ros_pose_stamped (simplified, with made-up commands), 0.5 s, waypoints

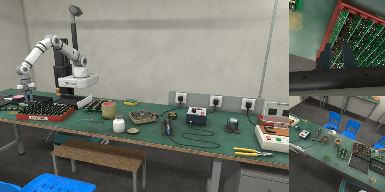R 56 -694 89, 22 -16 -96, 81 59 9, 20. Base. Camera 1226 -1849 569, -25 92 -30, 97 26 0
pose: {position: {x: 0.0556, y: -0.6940, z: 0.0887}, orientation: {x: 0.454, y: 0.880, z: -0.021, w: 0.138}}
gripper: {position: 0.0198}
base: {forward: 0.0000, left: 0.0000, turn_left: 0.000}

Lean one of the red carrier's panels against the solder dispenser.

pose: {position: {x: 0.0585, y: -0.6703, z: 0.0901}, orientation: {x: 0.650, y: 0.760, z: -0.007, w: 0.003}}
